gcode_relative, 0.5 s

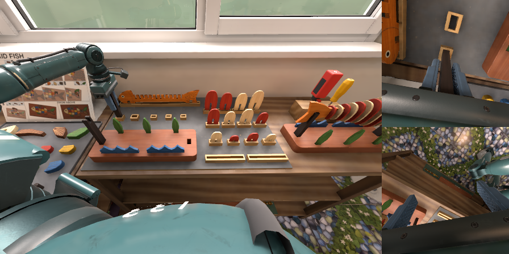R 312 -380 985, 1 0 -100, -94 35 -1, 110. L 439 530 811, 1 0 -100, -92 -39 -1, 24. Base. Head 22 45. Camera 105 31 1174, 65 27 -71, 38 -93 0

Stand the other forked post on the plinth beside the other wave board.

T2 G91 G1 X-0.1 Y0.1 Z-0.1 A0.0 B0.0 C0.0 S0.0
